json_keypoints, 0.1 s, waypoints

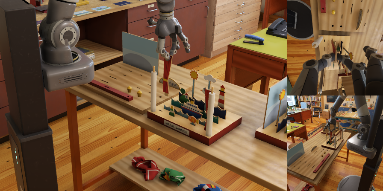R 529 -33 291, 13 5 -99, 95 28 13, 0, tips 0 -10 174, 30 95 176, 0 11 177, -30 95 176. Base. Camera -412 -1423 917, 45 77 -44, 86 -50 0
{"arm": {"points": [514.0, -38.9, 409.5, 519.6, -35.7, 289.2, 538.6, -30.1, 291.9], "thumb": [0.0, -10.1, 174.4], "index": [30.3, 95.2, 176.4], "middle": [0.0, 10.6, 177.4], "ring": [-30.3, 94.7, 176.1]}, "base": [0.0, 0.0, 0.000]}

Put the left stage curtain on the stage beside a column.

{"arm": {"points": [470.4, -63.3, 369.6, 475.2, -62.0, 249.3, 494.5, -56.3, 251.8], "thumb": [0.0, 16.9, 158.5], "index": [30.3, 94.8, 176.6], "middle": [0.0, -33.2, 147.8]}, "base": [0.6, 0.0, -0.001]}
